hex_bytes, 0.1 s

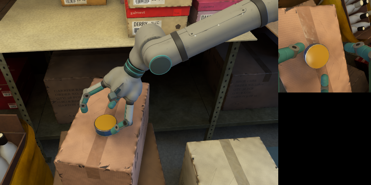R -112 557 544, -51 86 -8, -56 -26 79, 107, tips 0 -64 179, 54 32 178, -54 32 178. Camera 1431, 0 65 76, 100 0 0

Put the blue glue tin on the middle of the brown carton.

7F57F582F8017E08076B3800800800800800800800800800
